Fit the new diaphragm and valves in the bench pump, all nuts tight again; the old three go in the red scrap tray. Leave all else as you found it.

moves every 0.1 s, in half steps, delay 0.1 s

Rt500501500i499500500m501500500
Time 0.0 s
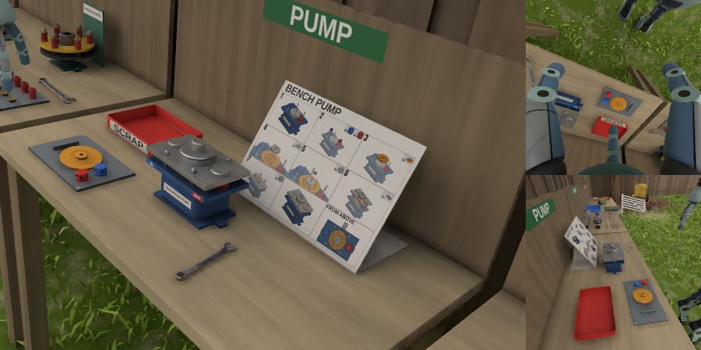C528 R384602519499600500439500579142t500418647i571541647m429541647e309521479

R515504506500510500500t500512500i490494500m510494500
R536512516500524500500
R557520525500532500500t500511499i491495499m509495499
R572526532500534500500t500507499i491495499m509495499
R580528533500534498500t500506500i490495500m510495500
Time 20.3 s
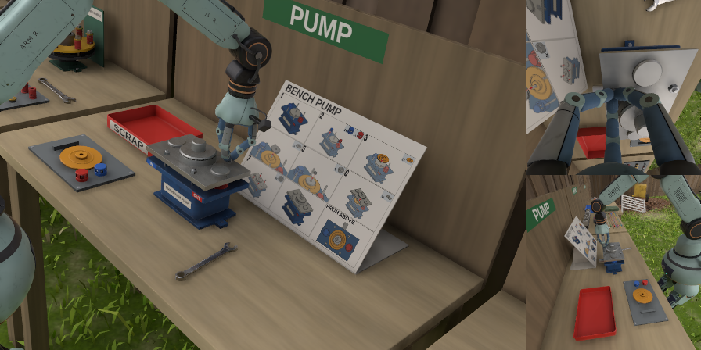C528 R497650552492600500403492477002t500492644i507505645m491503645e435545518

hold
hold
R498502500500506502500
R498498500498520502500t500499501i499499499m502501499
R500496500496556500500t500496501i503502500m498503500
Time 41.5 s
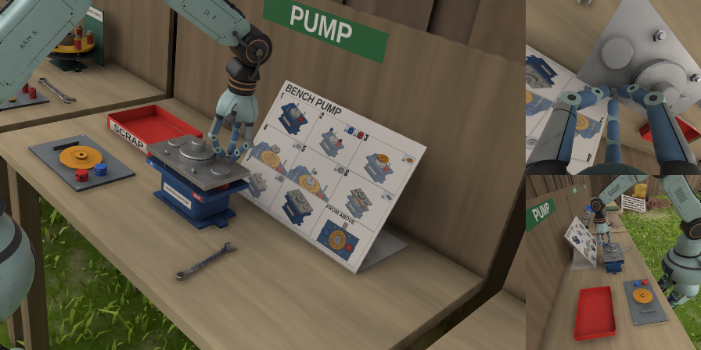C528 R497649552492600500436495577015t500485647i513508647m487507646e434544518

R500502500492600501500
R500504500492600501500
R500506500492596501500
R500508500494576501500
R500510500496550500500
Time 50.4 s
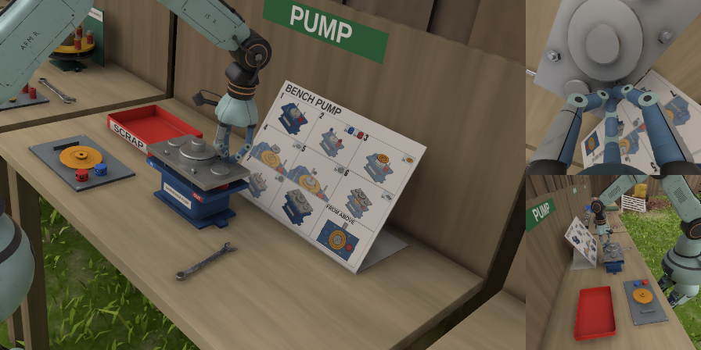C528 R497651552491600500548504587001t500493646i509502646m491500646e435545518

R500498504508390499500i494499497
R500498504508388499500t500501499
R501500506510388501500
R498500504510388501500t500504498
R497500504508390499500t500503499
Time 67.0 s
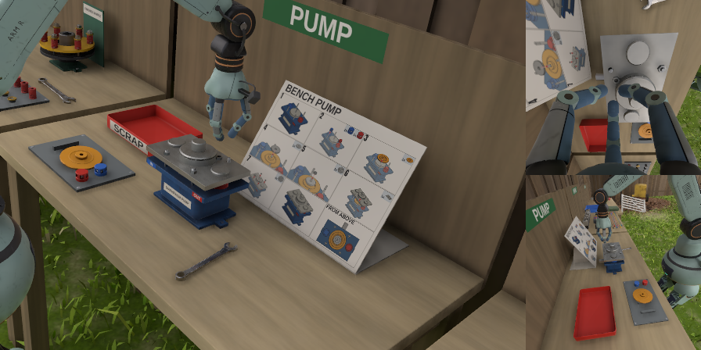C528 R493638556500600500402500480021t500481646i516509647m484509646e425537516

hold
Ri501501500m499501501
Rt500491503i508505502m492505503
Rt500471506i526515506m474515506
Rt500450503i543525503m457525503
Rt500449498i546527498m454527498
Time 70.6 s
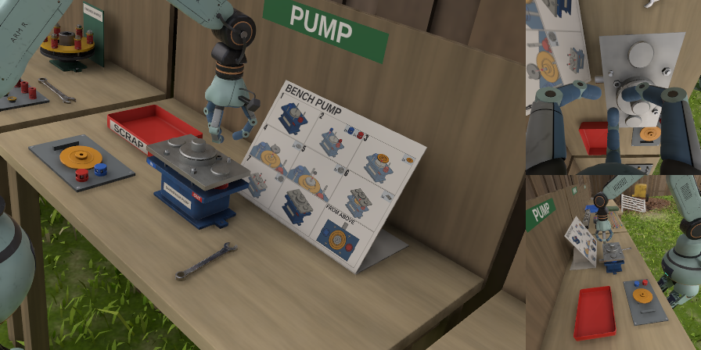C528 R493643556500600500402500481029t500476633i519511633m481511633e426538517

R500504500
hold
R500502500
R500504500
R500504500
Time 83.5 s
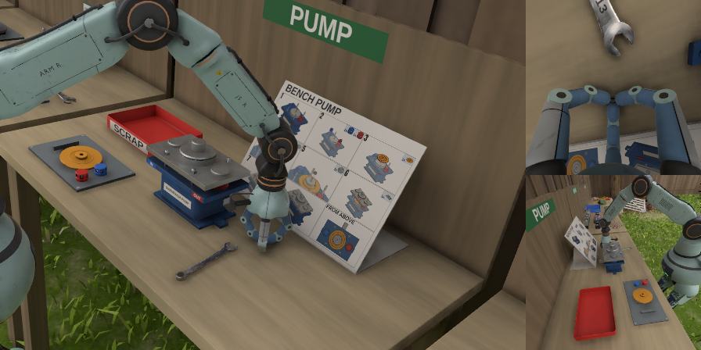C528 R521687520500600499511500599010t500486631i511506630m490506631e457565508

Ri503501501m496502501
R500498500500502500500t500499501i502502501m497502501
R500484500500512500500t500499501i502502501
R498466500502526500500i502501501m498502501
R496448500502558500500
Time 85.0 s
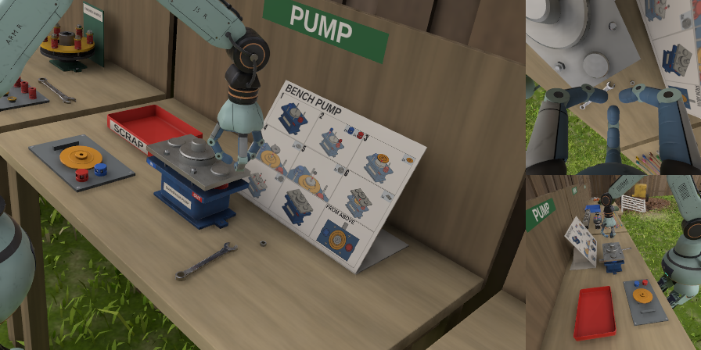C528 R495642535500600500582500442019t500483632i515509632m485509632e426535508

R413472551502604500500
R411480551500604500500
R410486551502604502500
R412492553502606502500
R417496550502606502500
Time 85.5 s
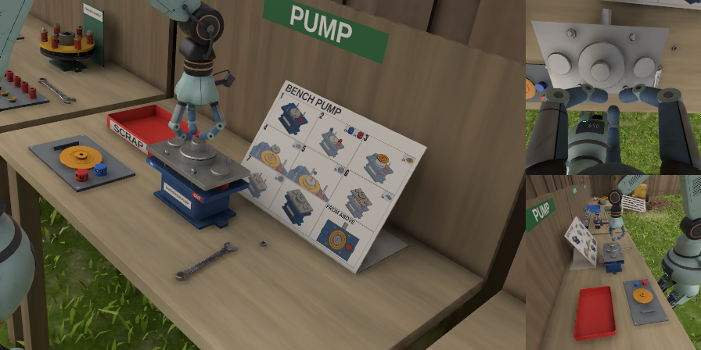C528 R473638547501600500508499400019t500483632i515509632m485509632e410528508

R432500540502604502500
R449500528502596502500
R472500516502560502500
R491500507500524502500
hold
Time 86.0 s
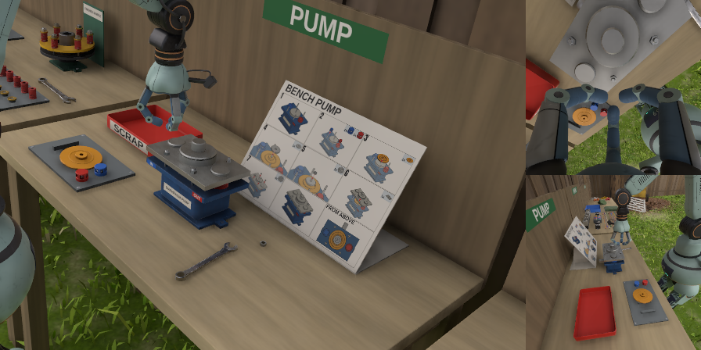C528 R461638553500600500444500417019t500483632i515509632m485509632e405526508

hold
Rt500499501m500500501
Rt500492507i507504507m493504507
Rt500475515i524514516m476514516
Rt500454516i540523516m460523516
Rt500450508i547527507m453527507
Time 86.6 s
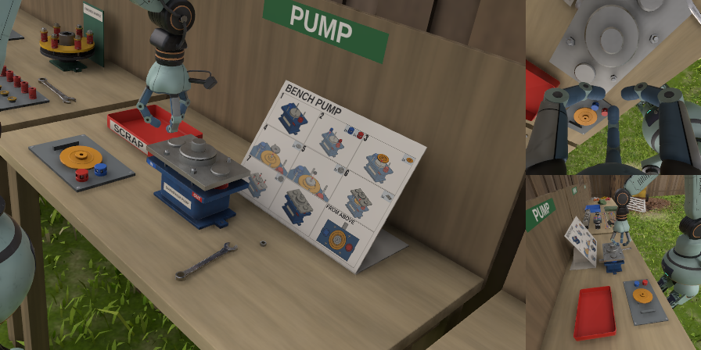C528 R461638553500600500445500417066t500459647i535520647m465521647e405526508

Rt500460500i533519500m467519500
Rt500477496i520512496m480511496
Rt500490498i508505498
Rm496502499
Rt500499500
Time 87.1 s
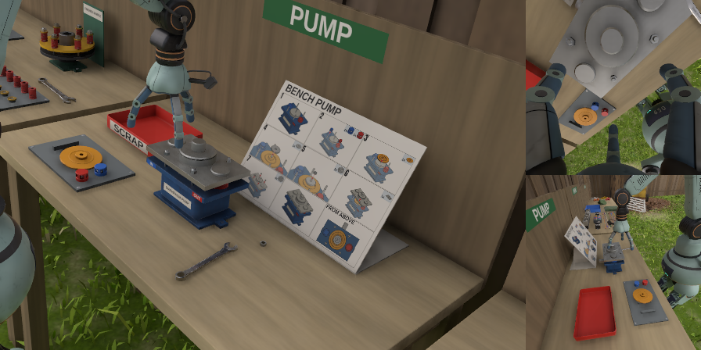C528 R461638553500600500445500417142t500418647i570540647m430540647e405526508

Rt500502500i498499500m502499500
R500502500t500513500i490494500m511494500
R500504500500500498500i490494500
R500506500t500510499i491495499m509495499
R500506500502500498500t500506499i491495499m509495499
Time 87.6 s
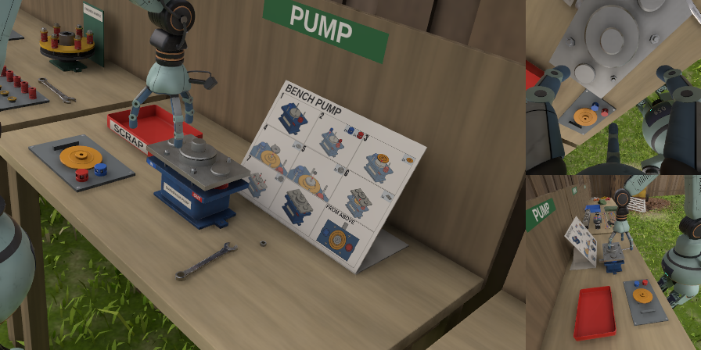C528 R461638553501600500445500417125t500430647i561535647m439535647e405527508

R500506500502500498500t500505500i490495500m510494500
R500506500500500498500t500506500i489494500m511494500
R498508500500500498500t500506500i489494500m511494500
R498508500500500496500t500507500i490494500m511494500
R500508500t500508500i490494500m511494500
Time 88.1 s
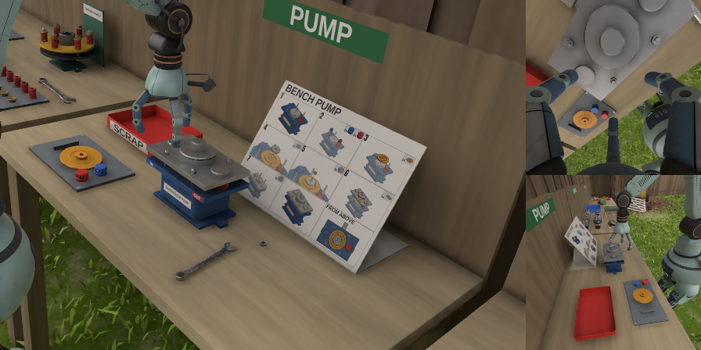C528 R461640553502600500445501417097t500439647i547527646m453527646e405526508

R500508500t500509500i490494500m511494500
R500508500500500498500t500509500i490494500m510494500
R500508500t500509500i490494500m510494500
R498508500500500498500t500510500i490494500m510494500
R498510500500500498500t500512500i490494500m510494500
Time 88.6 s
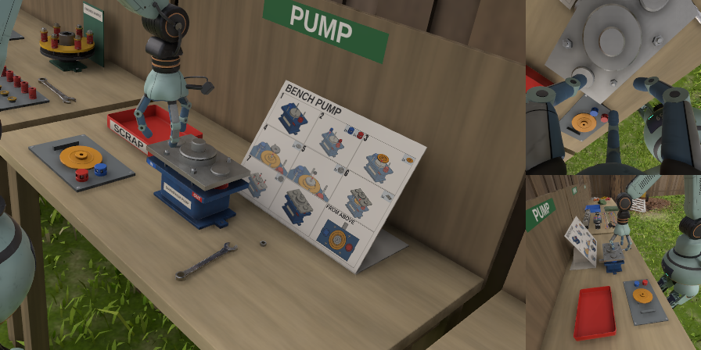C528 R461642553505600500445502417066t500452647i533519647m468518646e405527509

R500508500t500512500i490494500m510494500
R500508500500500498500t500512500i490494500m510494500
R500508500t500512500i490494500m509495500
R500508500500500498500t500512500i495497500m504497500
R500508500502500496500t500512500i496498500m503498500
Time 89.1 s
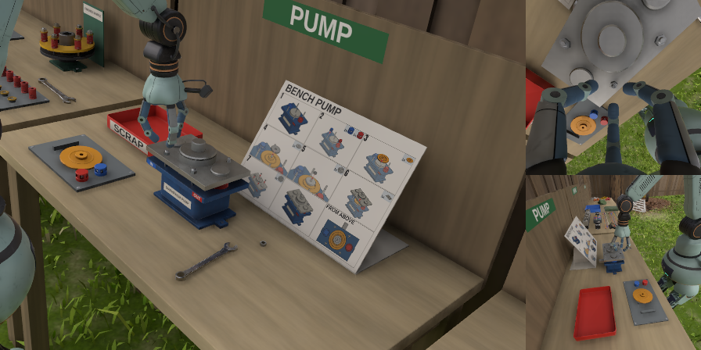C528 R461645554506600500445503417032t500470647i518511647m482510647e406527510

R500506500t500502499i496498499m504498499
R498508500500500498500t500501500i499499500m501499500
R498512500t500503499i497498499m503498499
R500518500t500509498i492495496m508496496
R502522500t500501500i501500500m499501500
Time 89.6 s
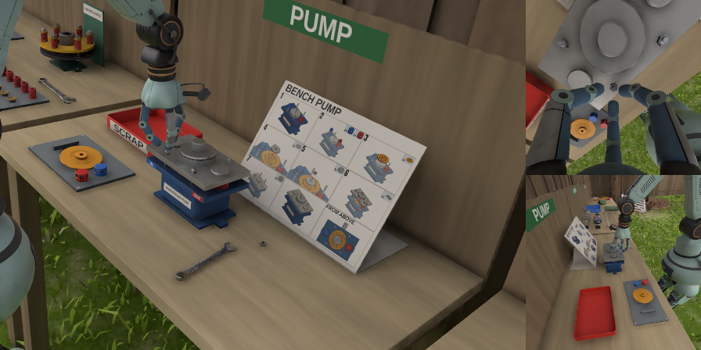C528 R461647554508600500445504417021t500478646i515508646m485508646e406528511

R502522500t500501500i499500500m501500500
R502518500t500504499i496498498m504497498
R502510500t500499501i501501501m498501501
Rt500500501i503502501m496502501
Ri505503502m494504502
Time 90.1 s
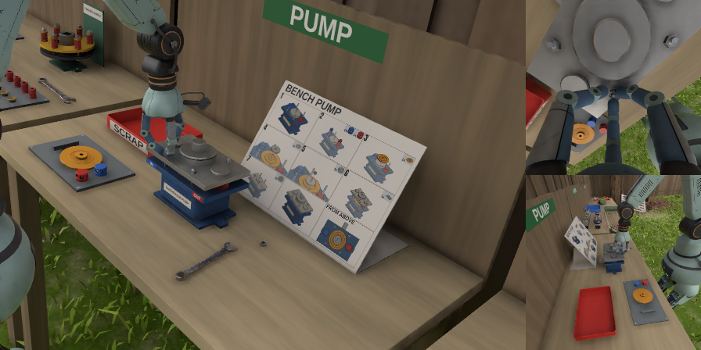C528 R461652553508600500445504417015t500482646i513508645m488507645e408529512

Ri505502502m494504503
Rt500501501i501500502m497502503
R498502500500498498500t500504500i497498501m500500502
R498502500500496498500t500505500i496498500m501499502
R500504500500494500500t500506500i495497500m502499501
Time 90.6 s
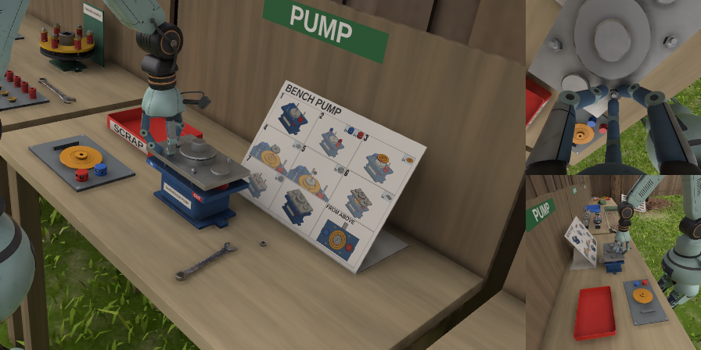C528 R461651553509600500447505416013t500486647i513507647m488507646e408528512

R502504500498488500500t500505500i495497500m503499501
R502504500498480500500t500503500i499500500m503499501
R500504502498470500500t500502498i497498498m502500499
R500506500494442501500t500506496i492494495m506497496
R500506500492410501500t500506497
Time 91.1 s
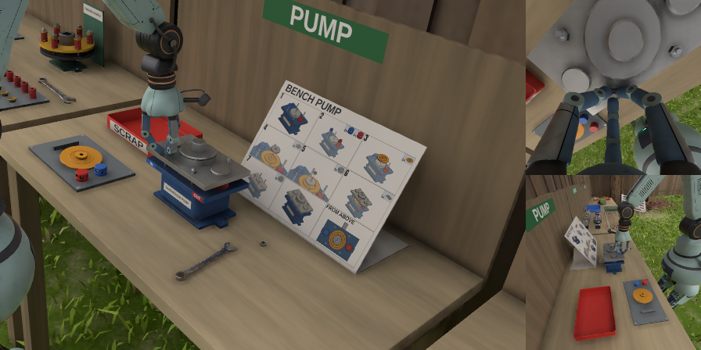C528 R461651553509600500471502404008t500488646i511507647m490505645e408529512

R500504500490392499500i493494496m505499498
R500502500490390499500
R500504500492420501500t500504498
R500504500496464500500m506498497
Ri497495498
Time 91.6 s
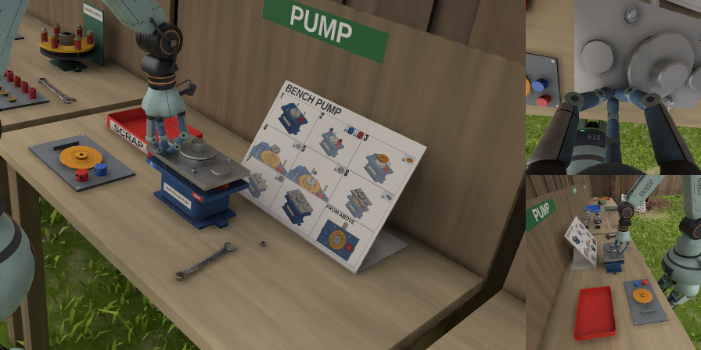C528 R461651553509600500544496410005t500489646i508506645m490505645e408528512

hold
R500506500500498502500
R500506500498480500500i498496499
R500506502496454500500t500504498m503498498
R500506502492424501500m503498499
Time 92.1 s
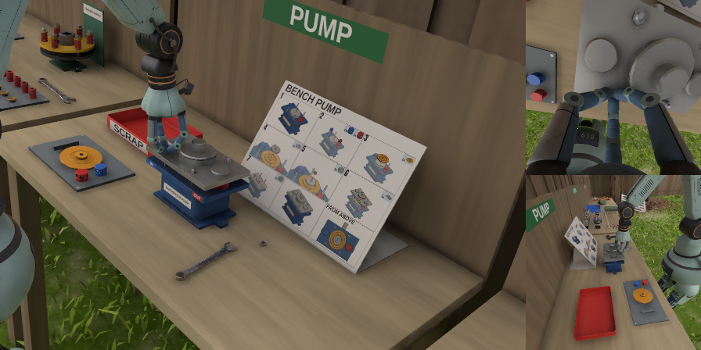C528 R461651553509600500558495419004t500489646i508505645m492505644e408528512

R500506500490402501500
R500506502490392501500
R500506502490388501500i499496499
R500506500488386499500
R498506500488388499500i500497500
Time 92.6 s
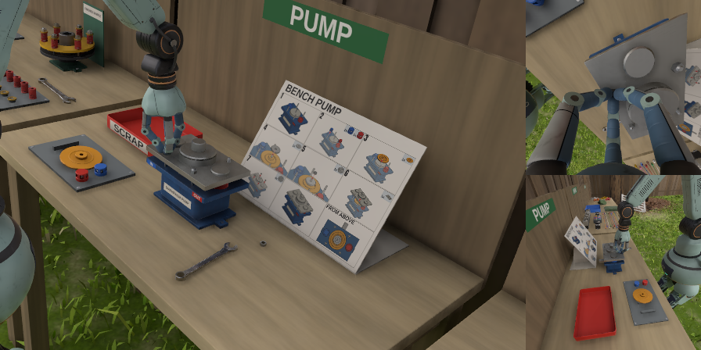C528 R461651553510600500599491513003t500490645i507505645m492504645e408528512

R498506502488388501500t500503499m502498499
R500506500488386501500i497498499m502499499
R500506500488386501500i498498499
R500508500490386501500
R500508500490388501500
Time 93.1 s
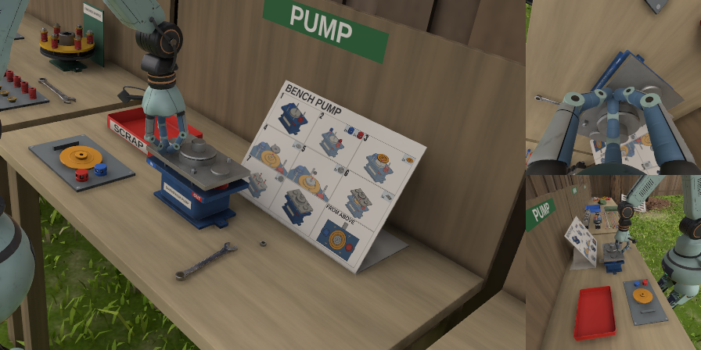C528 R461651553509600500547496588003t500490645i507505644m491504645e408528512

R500506500488388499500
R500506500488388499500
R500508500488386501500
R500508500488388501500
R500506502490388499500
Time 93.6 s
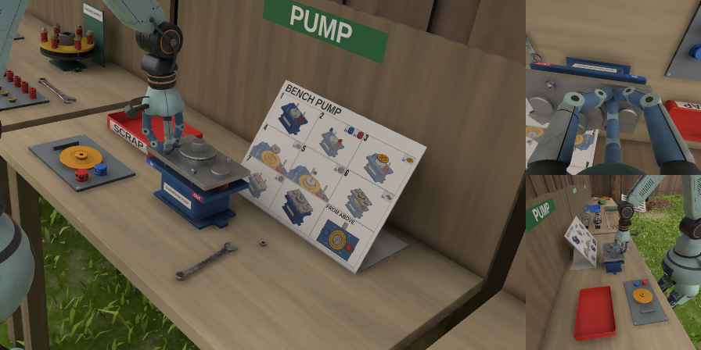C528 R461651553509600500439505579003t500490645i507505644m491504645e408528512

R500506502490386499500
R500508500488386499500
R500508502488388499500
R500508502488388501500
R500508502488386501500
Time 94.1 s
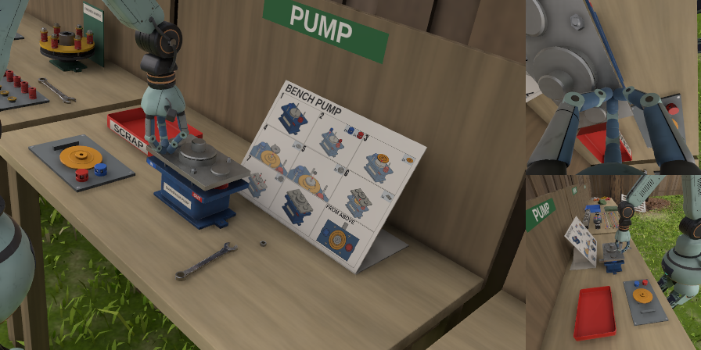C528 R461651553509600500400509497003t500490645i507504645m492503644e408528512

R500508502490388501500
R500508502492420501500
R500508500496464500500
hold
hold
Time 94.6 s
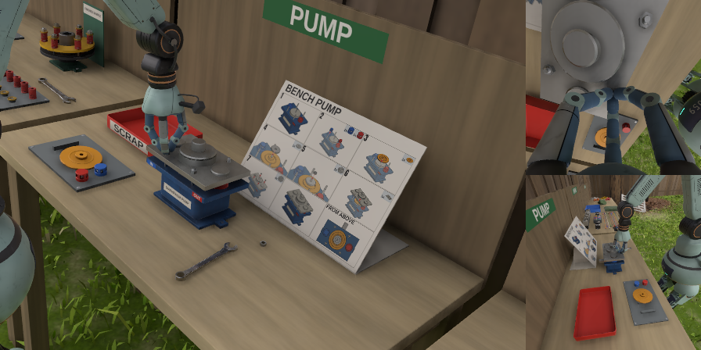C528 R461651553509600500418507443002t500490645i508505645m492504644e408528512

R500502500502508500500
R498496500502520500500t500501499i498499499m501501500
R498494502504556500500t500498500i502501500m498502501
R498494502508592501500t500495501i505503501m495503502
R500496500510606501500t500494502i506503502m494503502
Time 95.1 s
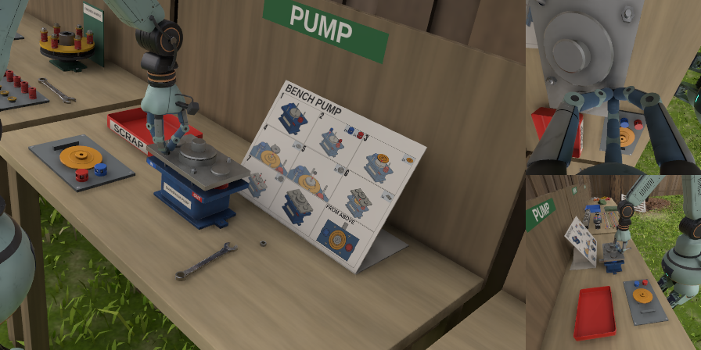C528 R461650553509600500401508491008t500488646i510506645m490506645e407528511

R500496500510610499500
R500498500510610499500i502501501
R500500500512612501500
R500500500512612501500
R500500500510612501500
